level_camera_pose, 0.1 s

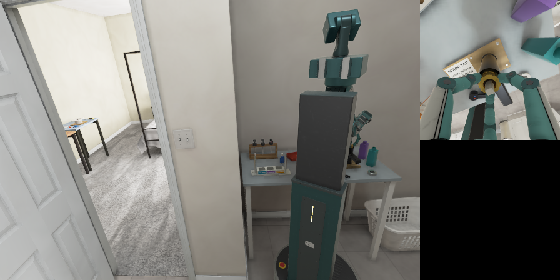R 956 739 1447, 1 100 -1, 46 -1 -89, 35, tips 0 -27 152, 22 13 152, -21 12 151. Base. Camera 911, -4 38 92, 99 11 0
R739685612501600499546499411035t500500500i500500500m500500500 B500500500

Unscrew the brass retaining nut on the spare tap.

R739685612500600499582500443021t500502499i497498499m502498499
